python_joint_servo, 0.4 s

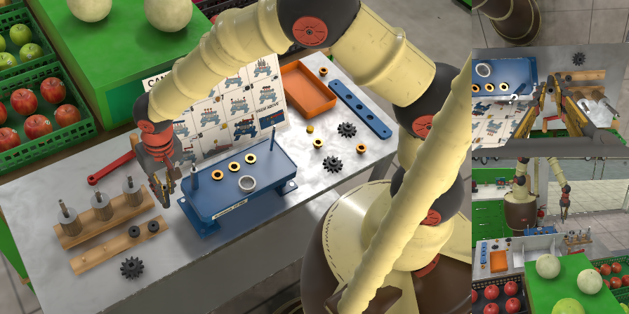R joints -39 16 32 96 0 35 40, 450 342 224, 0 1 -100, 3 100 1, 18. Torso joints 310. Base. Camera -171 591 1233, 48 -36 -80, -56 -83 3
arm.servo_j([-0.681, 0.282, 0.558, 1.673, 0.006, 0.616, 0.705])
arm.gripper.move(0.018)
torso.move(0.310)
base.move(0.000, 0.000, 0.000)

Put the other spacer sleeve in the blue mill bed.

arm.servo_j([-0.537, 0.124, 0.569, 1.822, -0.004, 0.623, 0.568])
arm.gripper.move(0.000)
